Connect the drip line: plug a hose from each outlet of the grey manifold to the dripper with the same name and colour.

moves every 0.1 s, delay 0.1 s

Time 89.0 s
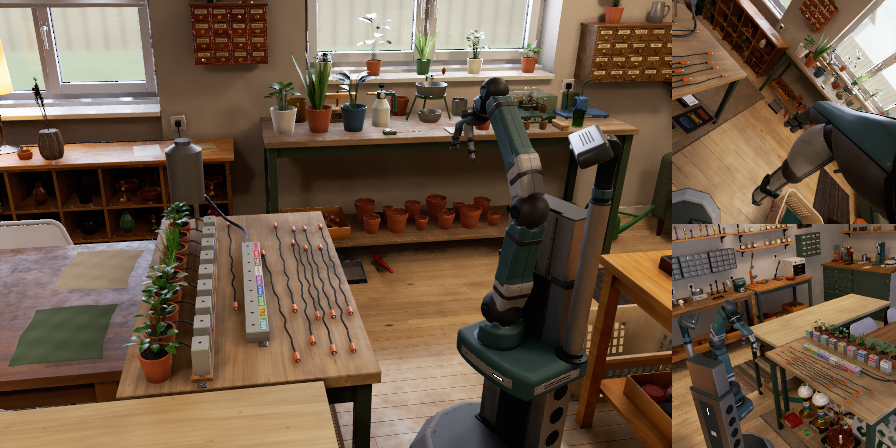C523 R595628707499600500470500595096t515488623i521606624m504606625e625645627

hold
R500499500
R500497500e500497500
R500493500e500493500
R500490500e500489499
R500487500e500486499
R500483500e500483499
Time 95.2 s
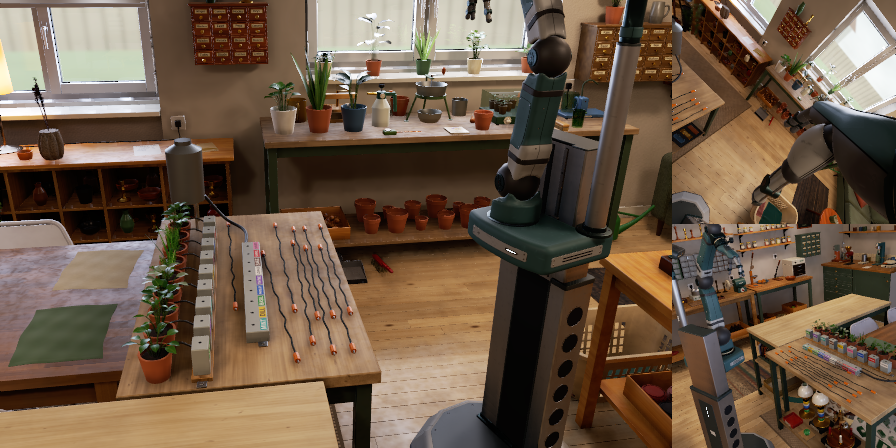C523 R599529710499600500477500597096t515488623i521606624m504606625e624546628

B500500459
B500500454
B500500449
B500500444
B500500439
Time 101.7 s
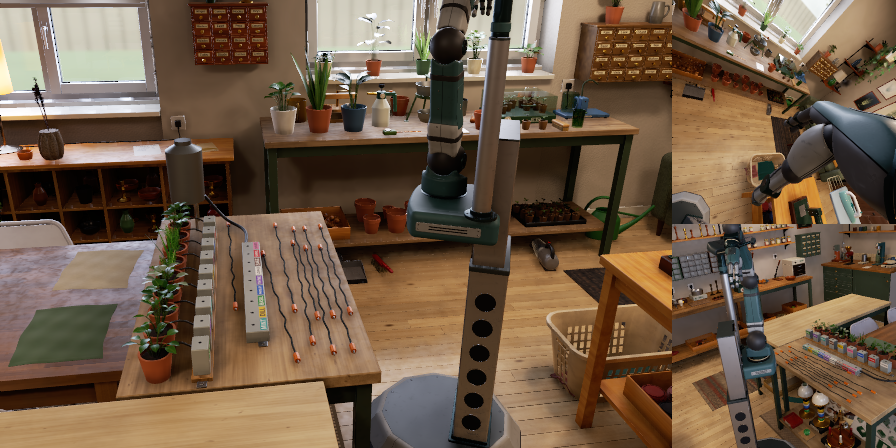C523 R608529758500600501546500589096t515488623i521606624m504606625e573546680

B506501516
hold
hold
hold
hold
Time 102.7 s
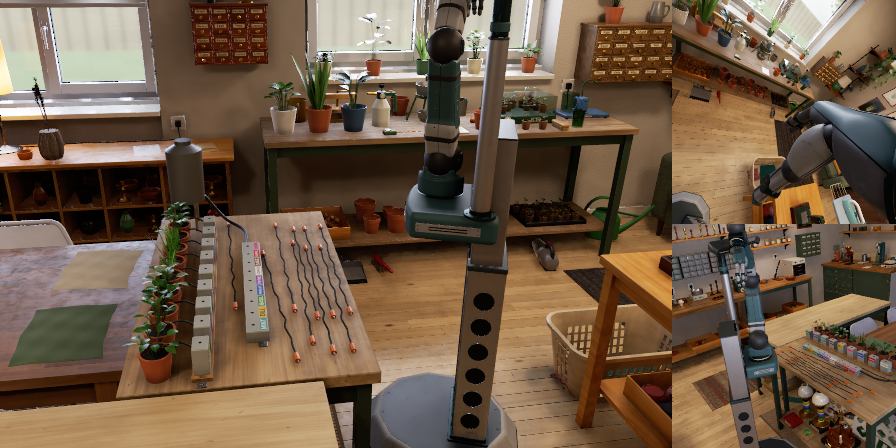C523 R603529759500600501543500590096t515488623i521606624m504602625e571546679

Ri495500500m502449457
Rm502472460
Rm501491478
Rm500498492
Rm500499494
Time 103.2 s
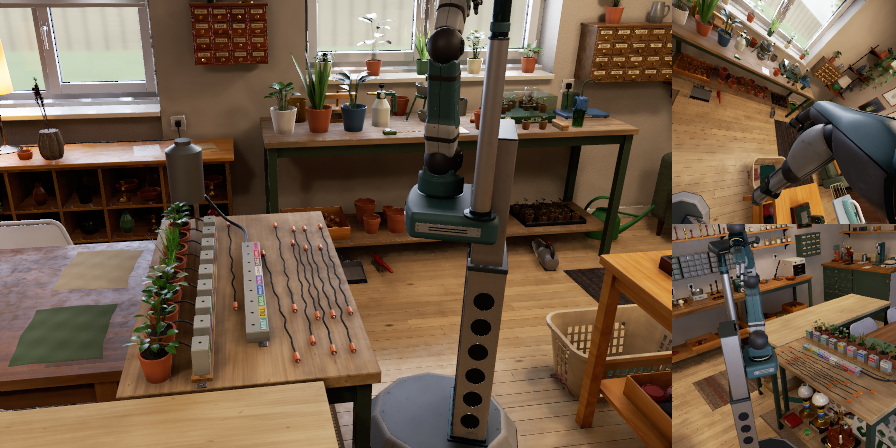C523 R603529759500600501543500590072t515488623i515605624m506544579e571546679

Rm500500496
R500503506500499500500t500510502i500484502
R501510518500497500500t500512502i500483502
R499517529500495500500t500513501i500485501
R493523534500493500500t500510500i500490500
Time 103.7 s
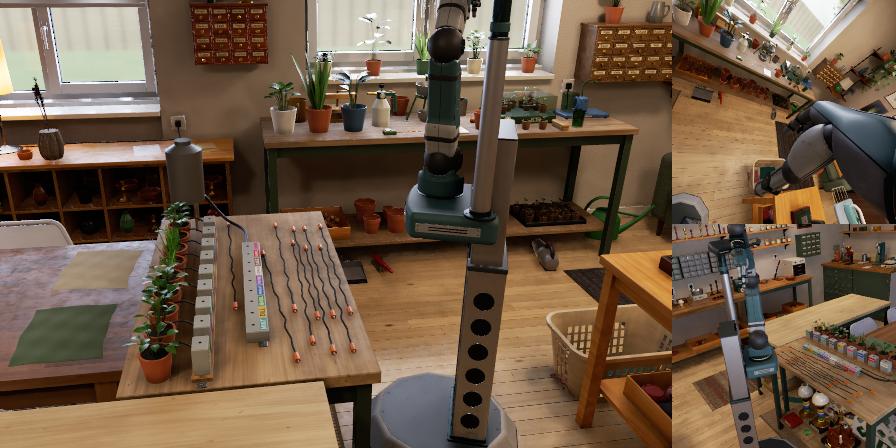C523 R603532763500600500540500591054t515498625i515590626m506544575e571546680

R484528536501491501500t500509500i500490500
R475532537501489501500t500510500i500489500
R468536537501487501500t500510500i500489500
R463539536501487501500t500509500i500488500
R458540531501487501500t500509500i500487500
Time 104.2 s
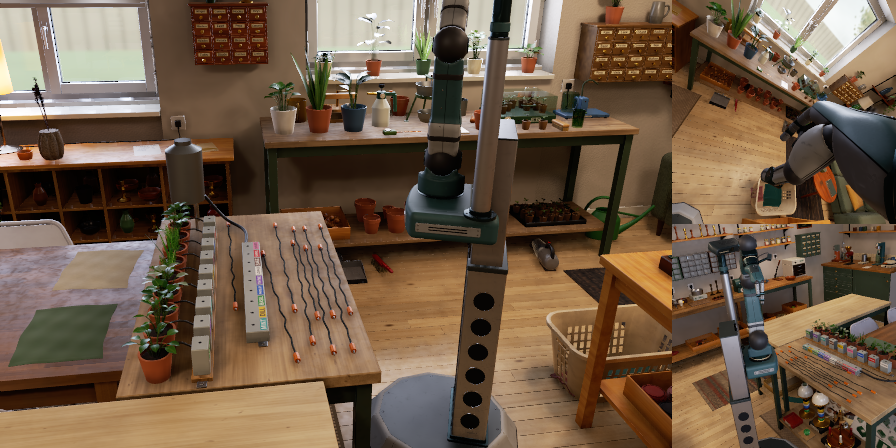C523 R593549782499600500523500597032t515512625i515575626m506544575e574546681

R455540525501487501500t500509500i500488500
R452540520501487501500t500510499i500493499
R449540516501486501500t500512499i500496499
R448541511501486501500t500503499i501495499
R447540505501487501500t501515496i503482494m500500498
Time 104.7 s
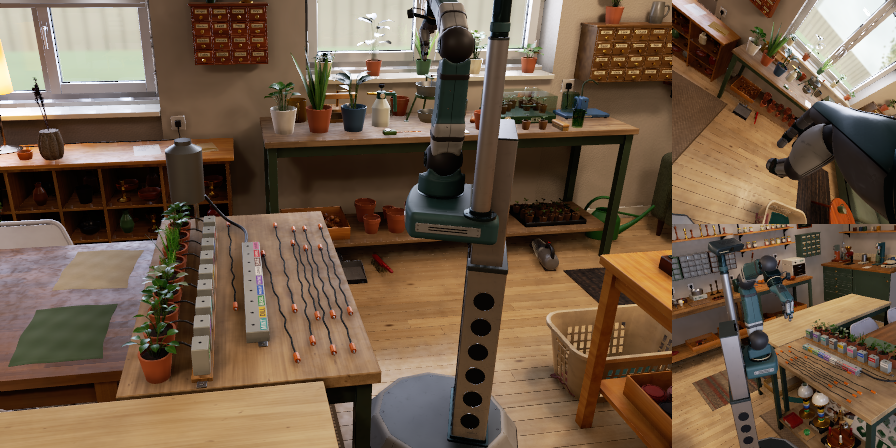C523 R570570794498600500498500600010t515527624i516561625m506544575e578546680

R446539499501487502500t500503500i500501500m500500499
R445538494500487502500
R445536490500486501500t499498502i498510503m500500501
R445535485500485501500t501509497i501491497m500500499
R445534483500486502500t500501500i500501500m500500501
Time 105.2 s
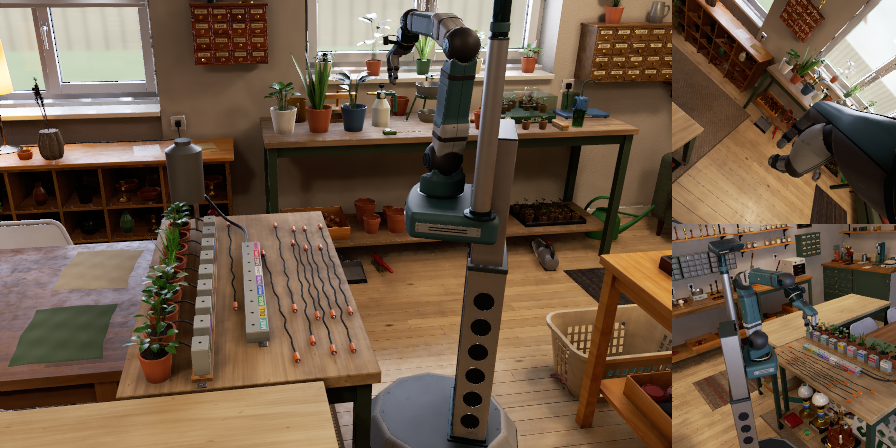C523 R544590792497600500474499597005t515532624i516560625m506544574e582546680

R444535483500486502500
R445537487500487502500i499507502m500500501
R446539490500487501500
R446539491500488501500
R446539489500489502500
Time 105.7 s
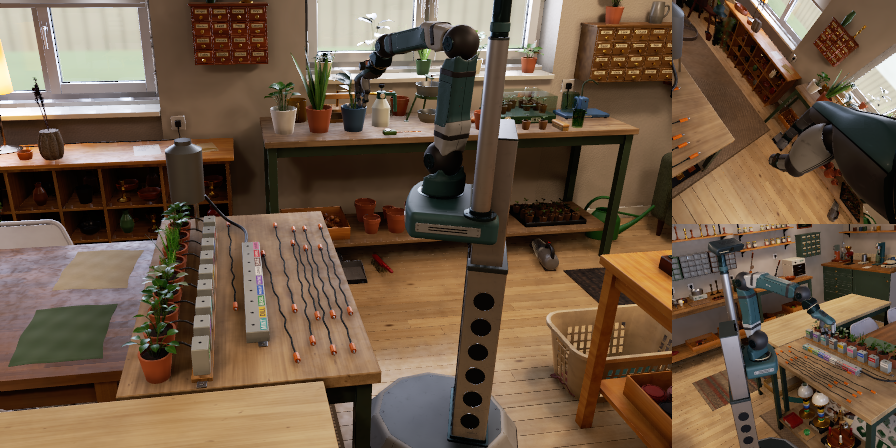C523 R517609786496600499452499588005t515532624i516561625m506544575e583545687

R447539487500489502500
R448539484500489501500
R448538481500489501500
R449537477500489501500
R450536474500489501500
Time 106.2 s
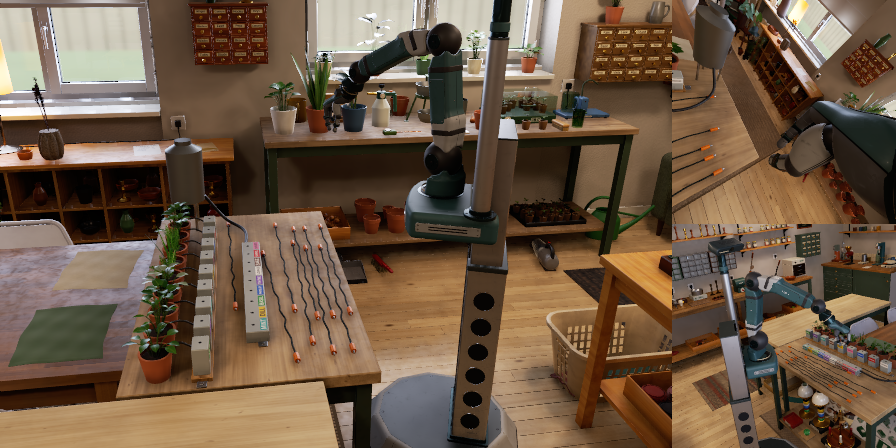C523 R488632777496600498434499575005t515532624i516561625m506544575e570545702

R451535471500489501500
R452534468500489501500
R453533464500489502500
R455532462500489502500
R456531460500489501500
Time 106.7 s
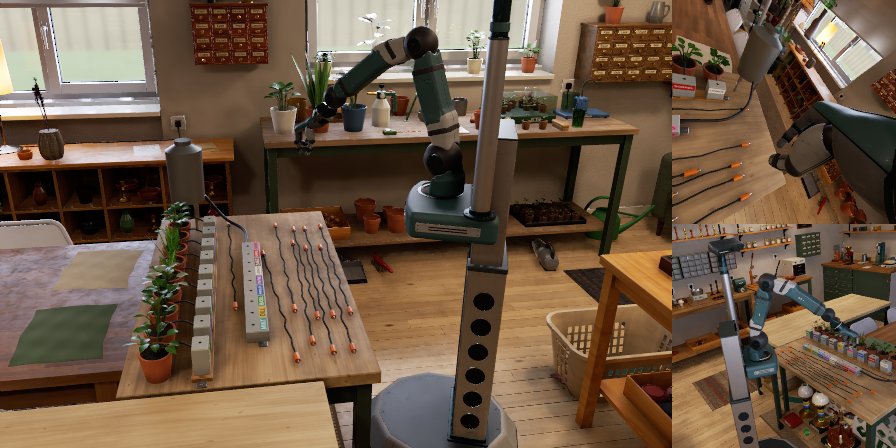C523 R467648763495600496421498562005t515532624i516561625m506544575e558548708

R456531459499489501500
R457531458499489501500
R458530457500489501500
R459531457500490501500
R461532456499490501500
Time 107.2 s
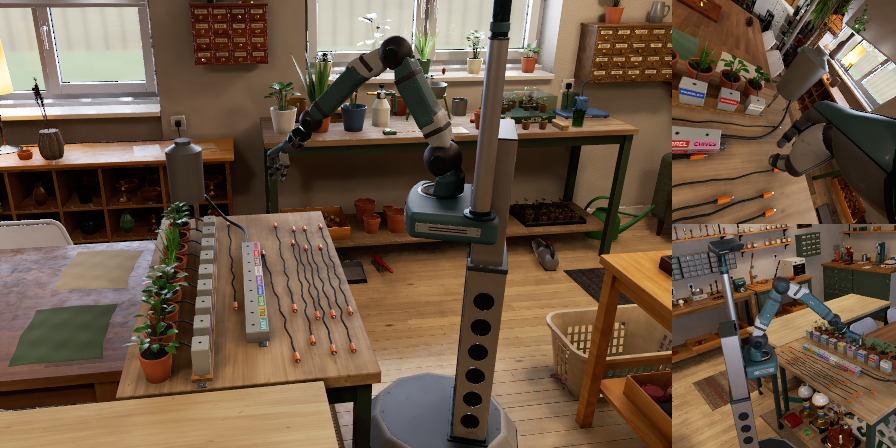C523 R444666740496600495410498543005t515532624i516561625m506544575e536557710

R462532455499490501500
R464532454500490501500
R467532452499491501500
R469533451499491501500
R471533450500491501500
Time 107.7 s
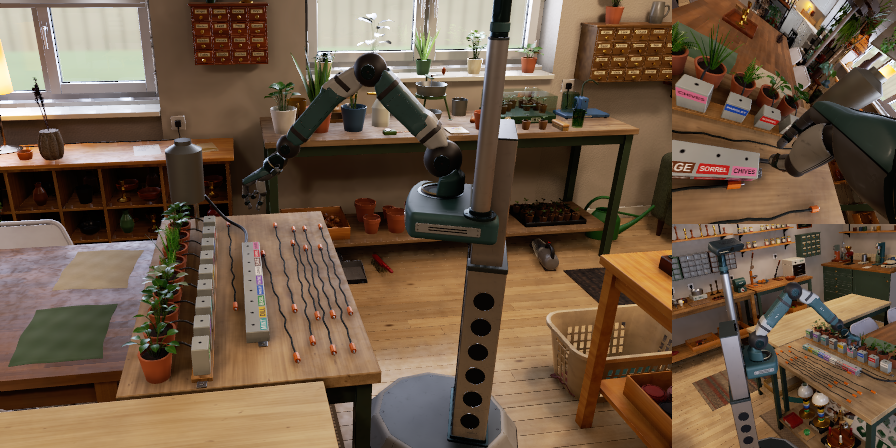C523 R426683717496600493404498527005t515532624i516561625m506544575e519569705

R474532451500491501500
R478530454500492501500
R482527458499493501500
R485523464499494501500
R489518471500495501500
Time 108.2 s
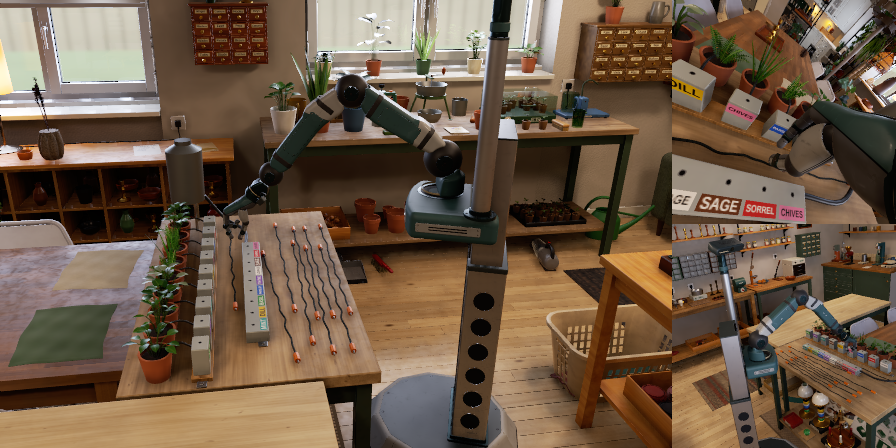C523 R416697696497600492401498514005t515532624i516561625m506544575e508580698

R492514478500496501500
R495509486
R497504493
R500501498500500500500
hold
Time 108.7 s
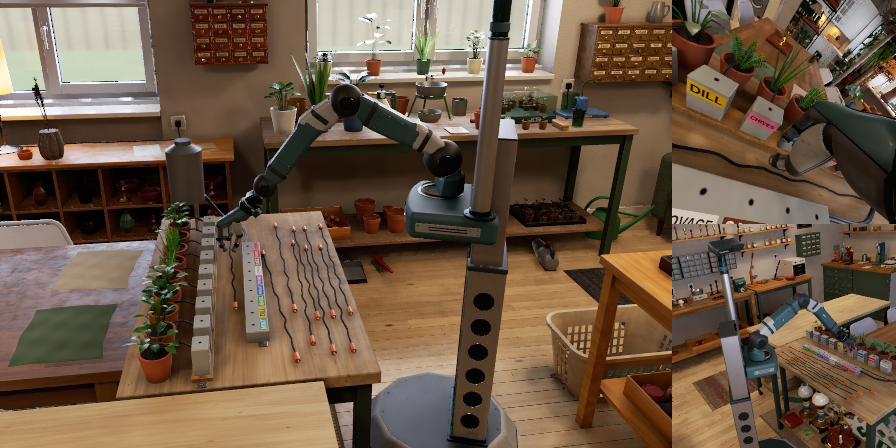C523 R413702688497600492400497509005t515532624i516561625m506544575e504587694

hold
R501503491499500500500
R503507482498500500500
R505512473496500500500
R506515467496500500500
R506518466496499501500
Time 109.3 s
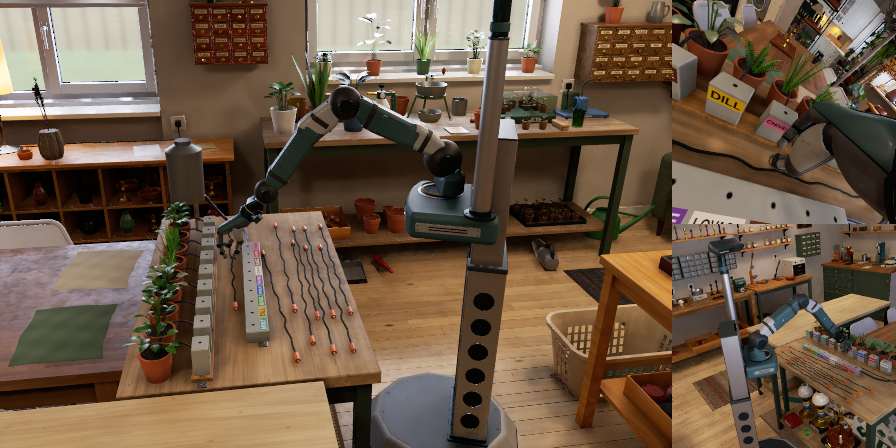C523 R415707678497599488400498509005t515532624i516561625m506544575e503589690

R506521469496499501500
R504522479
R502523489499499500500
R501519495
R500514497
